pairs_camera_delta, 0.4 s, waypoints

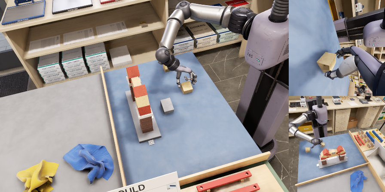R 212 -62 1160, 20 91 38, 96 -25 10, 59, tips 12 4 105, 20 75 105, 5 75 106, -8 34 55. Base. Camera 868, -10 -68 -73

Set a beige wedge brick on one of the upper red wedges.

position x=+3 y=+13 z=+14 rotation rx=+0.0 ry=-0.1 rz=+0.1 grip=-30 thumb thumb_x=+0 thumb_y=+12 thumb_z=+0 index index_x=+0 index_y=-13 index_z=+0 middle middle_x=+0 middle_y=-13 middle_z=+0 ring ring_x=+0 ring_y=+0 ring_z=+0 | base forward=+0 left=+0 turn_left=+0.0
